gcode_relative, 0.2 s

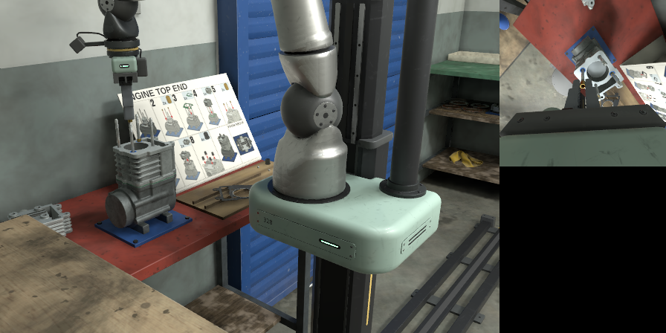R 207 -350 1021, 0 0 -100, -57 -82 0, 9. Base. Camera 806 509 1273, -71 -62 -35, -65 76 -1

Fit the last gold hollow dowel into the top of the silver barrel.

G91 G1 X0.0 Y-0.1 Z-13.3 A0.0 B0.0 C0.0 S0.0
